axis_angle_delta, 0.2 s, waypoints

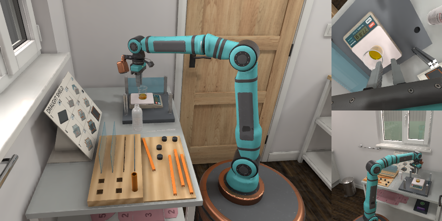R 719 -62 973, 0 -1 -100, -2 100 -1, 20. Base. Camera 154 1159 1572, 27 -82 -50, -95 -33 2

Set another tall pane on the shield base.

position: -1.1 6.4 0.2; rotation: 0.05 0.01 -1.00 9.5
base: 0.0 0.0 0.0
